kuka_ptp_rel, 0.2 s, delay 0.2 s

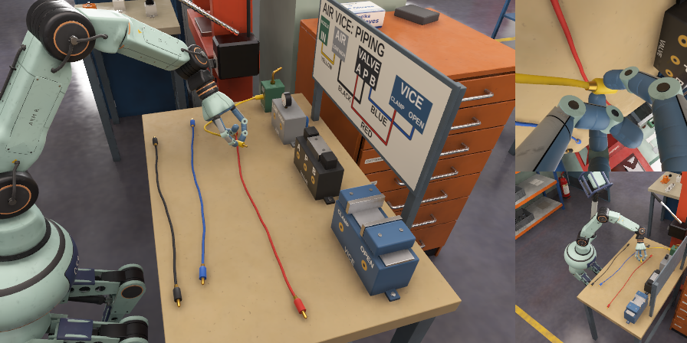R joints -27 19 95 -53 61 109, 536 98 72, 37 -51 -78, 47 -62 63, 19, tips 0 28 100, 14 3 143, -11 1 142. Torso joints 106. Base. Camera 342 -771 711, 22 73 -64, 96 -28 1

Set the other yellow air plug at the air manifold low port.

PTP_REL {A1 -0.14, A2 -0.07, A3 -1.01, A4 0.52, A5 -6.91, A6 -10.69}
GRIP(4.5)
